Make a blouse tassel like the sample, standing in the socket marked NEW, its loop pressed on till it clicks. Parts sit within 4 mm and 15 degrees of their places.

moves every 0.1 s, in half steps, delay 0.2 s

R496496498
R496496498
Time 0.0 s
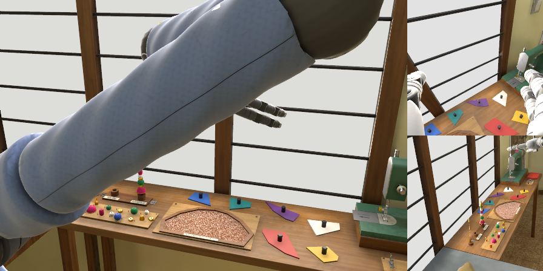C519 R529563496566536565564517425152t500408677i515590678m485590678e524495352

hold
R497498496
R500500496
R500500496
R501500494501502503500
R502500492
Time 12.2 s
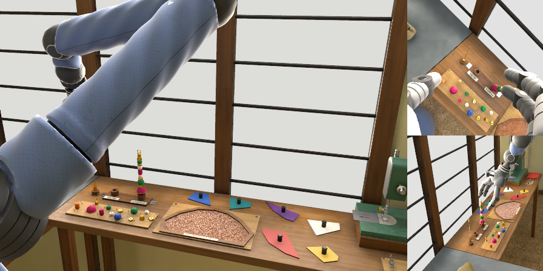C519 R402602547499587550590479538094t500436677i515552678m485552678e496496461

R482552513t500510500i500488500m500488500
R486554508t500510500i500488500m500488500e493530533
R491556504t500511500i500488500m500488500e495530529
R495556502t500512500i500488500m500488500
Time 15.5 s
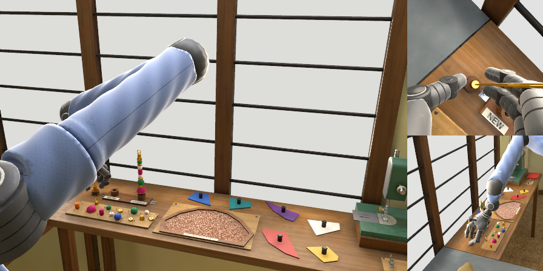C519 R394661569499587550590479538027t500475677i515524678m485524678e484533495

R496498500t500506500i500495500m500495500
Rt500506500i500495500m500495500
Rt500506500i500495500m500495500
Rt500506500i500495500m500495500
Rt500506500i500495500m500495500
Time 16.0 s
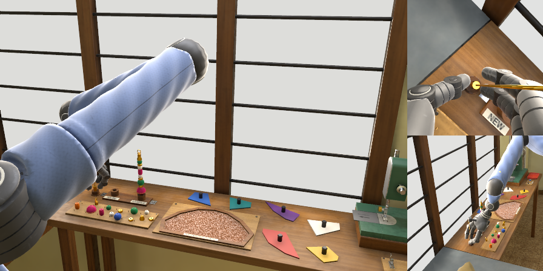C519 R394661570499587550590479538013t500483677i515518678m485518678e484533495

Rt500503500i500495500m500498500
Rt500500499i500495500m500500499
R498498499i500495500
Rt500503499i500499499m500497499
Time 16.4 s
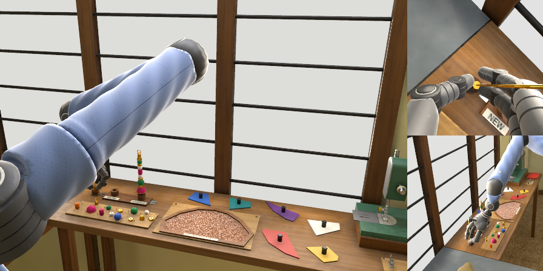C519 R394661570499587550590479538005t500487677i515512678m485516679e484533495

Rt500506499i500499499m500495499
Rt500507498i500498499m500494499
Rm500494498
Rm500493498
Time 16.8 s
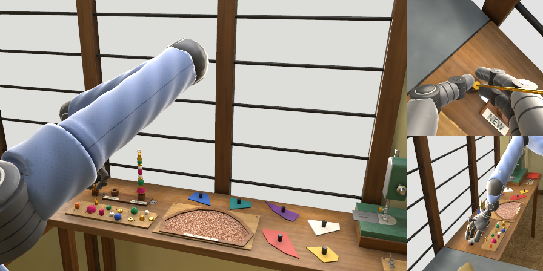C519 R394661570499587550590479538002t500488677i515509677m485516679e484533495

hold
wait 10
R498496499
R498484499
R498472499
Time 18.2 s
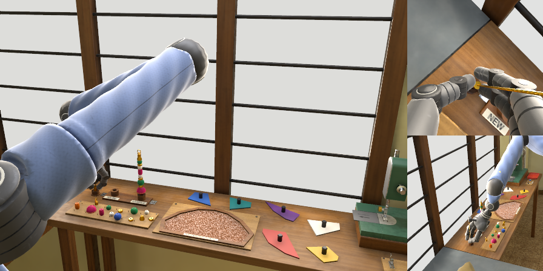C519 R394661570499587550590479538000t500489676i515507677m485516679e484533495

R499462497
R507460495
R533466491
R556474485e550488459
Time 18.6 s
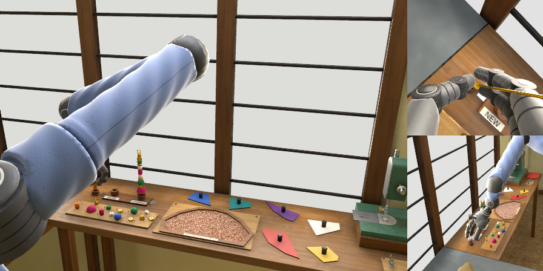C519 R394656570499587550590479538000t500489676i515507677m485516679e484530493

R569486483e557494454
R568496485
R552504488
R536510492
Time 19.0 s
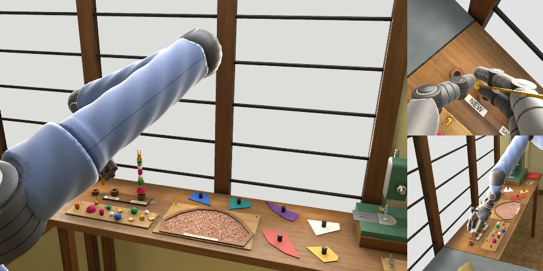C519 R405651567499587550590479538000t500489676i515507677m485516679e494526485

R516508495499500497500
Rt500503499m500492497
hold
hold
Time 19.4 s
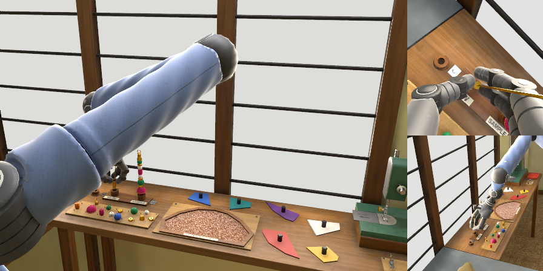C519 R414653565499587550590479538000t500489676i515507677m485516679e501528480

R495500497499500493500
R492502498499500486500
R488502498501500482500
R490502497500500484500
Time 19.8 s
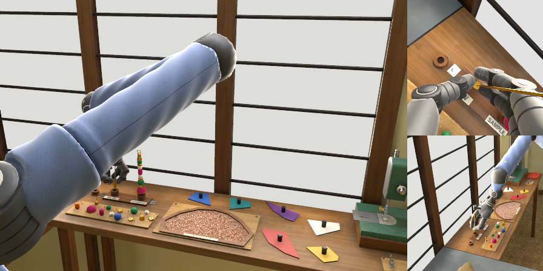C519 R413653565502587549589476538000t500489677i515507677m485516679e496527483

R495508497
R498514499
R501516498501502498500
R498514499
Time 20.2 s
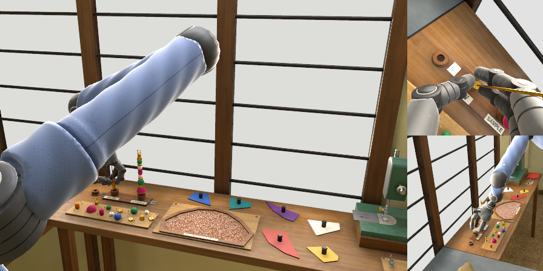C519 R412655565510587549587468538000t500489677i515507677m485516679e491526487

R496508498
hold
hold
Rt500503499m500494498
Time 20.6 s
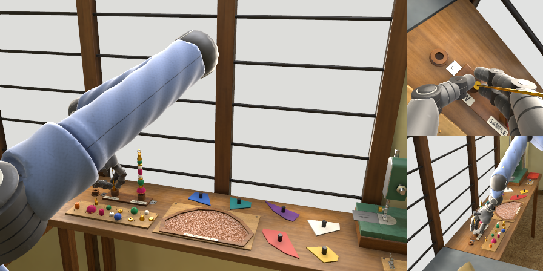C519 R412658565511586549587468538000t500489677i515507677m485516679e490527488

Rt500501500m500498500
Rt500499500i500501500m500501500
Rt500498500i500503500m500502500
Rt500497499i500504500m500503499
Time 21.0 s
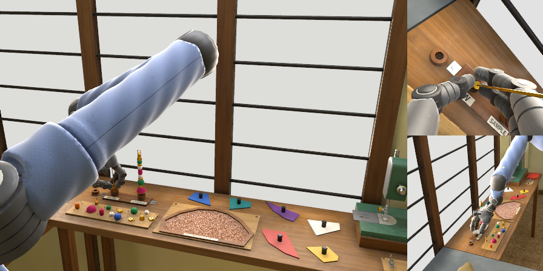C519 R412658565511586549587468538001t500488677i515507677m485517679e490527488

Rt500496499i500505500m500504499
Rt500488500i500513501m500511500
Rt500486500i500515501m500510500
Ri500512501m500505500
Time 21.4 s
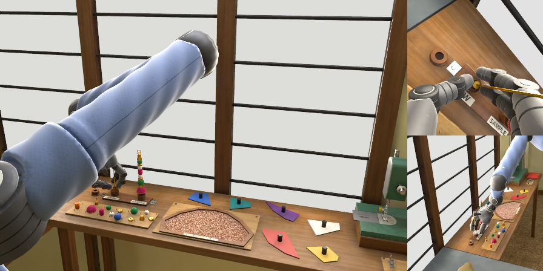C519 R412658565511586549587468538010t500484676i515512677m485520678e490527488

hold
Ri500503500
hold
R497496496
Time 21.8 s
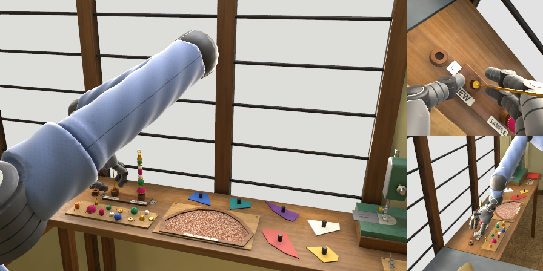C519 R412658565511586549587468538033t500472676i515526678m485528678e490527488

R505492482
R513488464
R515480440499500502500e534484466
R509472425500502504500e536476460
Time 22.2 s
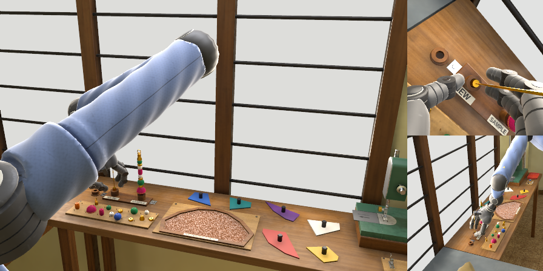C519 R414657563511586550587468538033t500471676i515527678m485528678e492526486

R482468424497506510500
R454472431496508516500
R440490439494510519500
R441510445494510519500
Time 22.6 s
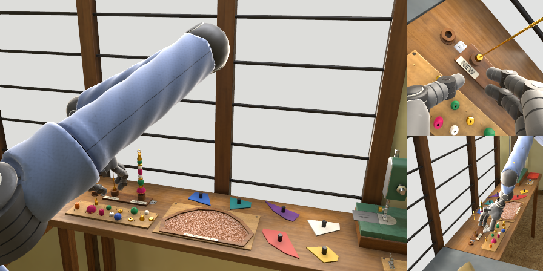C519 R413651547507587549589473536033t500471676i515527678m485528678e496521480

R455518457495506513500e499516511
R468516471497504510500
R483506486
R494500494
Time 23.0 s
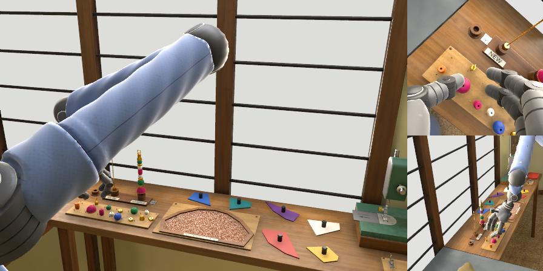C519 R402653537500589546594484531034t500471676i515527678m485528678e495523483

hold
hold
R494512499
R492528498
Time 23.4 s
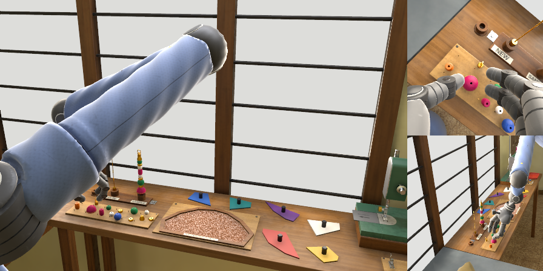C519 R401654536498589546594486530034t500471676i515527678m485528678e495524483

R492534498498500499500
R496532498
R496526498
R499518497
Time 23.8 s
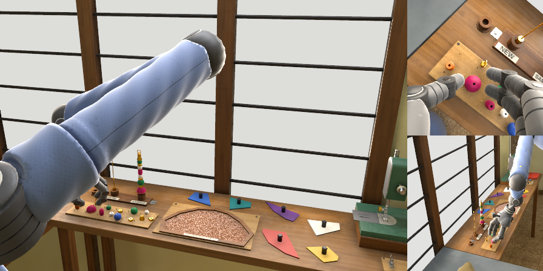C519 R400660536499589545594486530034t500471676i515527678m485528678e494529486

R498506499
hold
hold
R498502499t500502501i500496500m500495500
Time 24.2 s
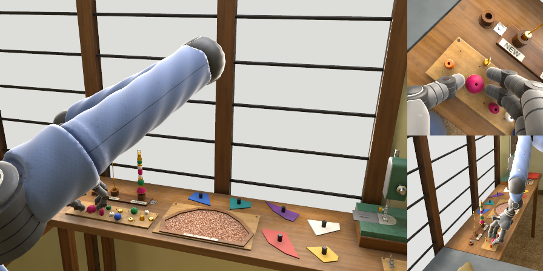C519 R400663536498589545594487530033t500472676i515527678m485528678e494531487

R498500499t500503501i500495500m500494500
Rt500504501i500495500m500494500
R500500500t500505500i500495500m500495500
Rt500501500i500499500m500498500
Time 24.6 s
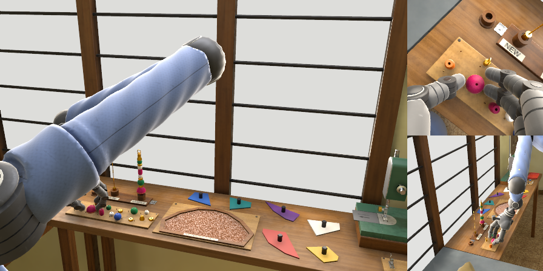C519 R400663536498589545594487530029t500473677i515524678m485524679e494531487

Rt500504499i500497499m500496499
hold
Rm500496499
hold
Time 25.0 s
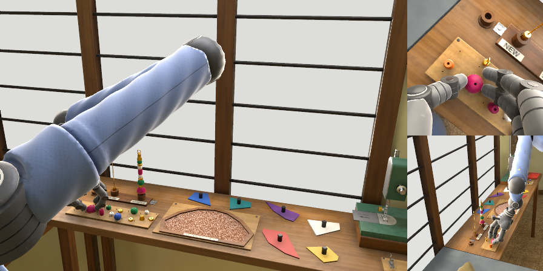C519 R400663536499589545594486530022t500477677i515520678m485522678e494531487

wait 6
R496498498
R496488498e507492492
R496478498e509486489
R496480498m500496499e508492490
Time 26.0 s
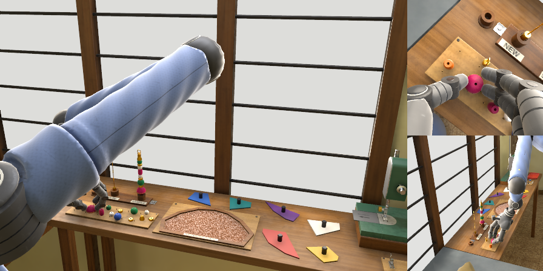C519 R400663536499589545594486530021t500477677i515519677m485522678e493529487

R499492497e507500495
hold
R498498499
R496494498
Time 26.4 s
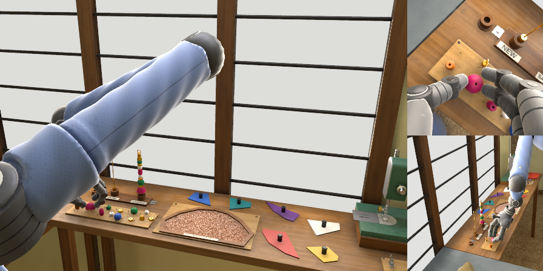C519 R400660536499589545594486530020t500477677i515519677m485521678e493528486

R496476498500502500500
R497452501500506500500
R502426505500512500500
R505408512500516500500e491434470
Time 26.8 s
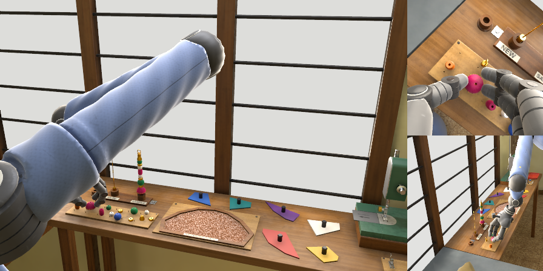C519 R400658536499589545595486530020t500477677i515519677m485521678e493526485

R513400523500520500500e490430465
R514398533500520500500e492438464
R521402541500520500500
R525408546501520498500
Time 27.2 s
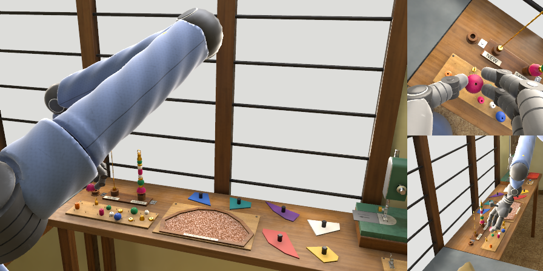C519 R402638540504589545598487517020t500477677i515519677m485521678e491509477

R529420555499522497500
R532436559499522497500e488474489
R527462551500518500500e492488498
R520486538501512498500
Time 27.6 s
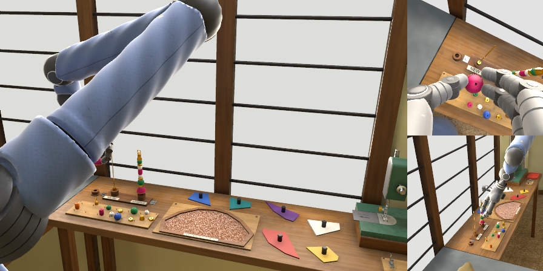C519 R409619551511589543599487502020t500477677i515519677m485521678e489501472

R512496520
R502498505
hold
R496498498502500501500
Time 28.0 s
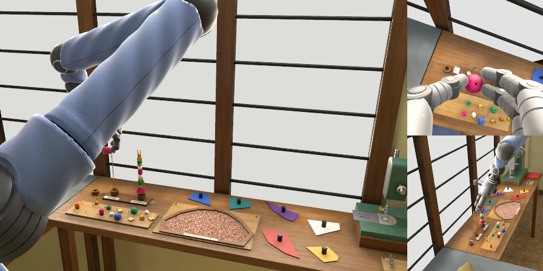C519 R413617558515589542599486494020t500477677i515519677m485521678e488501473

hold
R497498501
R498496512
R499496527499500497500
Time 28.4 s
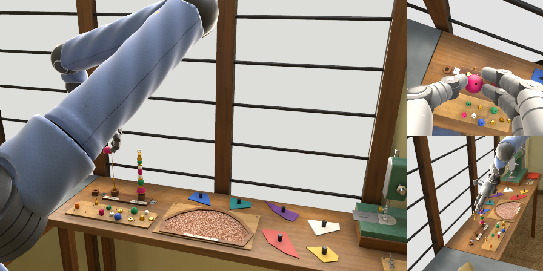C519 R413617558514589543599487494020t500477677i515519677m485521678e489501473

R500498534
R499498531
R499498518
R498502504
